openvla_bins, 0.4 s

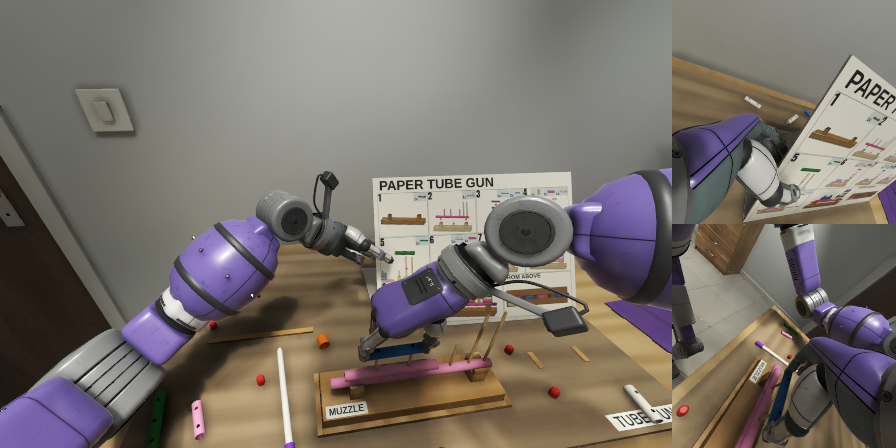R 81 174 362, -4 78 62, -99 6 -14, 50, tips 15 2 124, 15 89 126, 6 44 68, -10 42 60. L 91 63 520, 88 47 7, 7 0 -100, 40, tips 15 -19 124, 23 -74 126, 6 -74 125, -10 -40 66. Base. Head 7 30. Camera 456, 0 -86 -50

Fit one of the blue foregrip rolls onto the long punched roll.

128 135 132 128 128 128 93 128 128 128 128 128 128 128 128 128 128 128 128 128 128 128 128 128 128 107 128 128 128 128 128 128 128 128 128 128 128 128 128 128 128 128 128
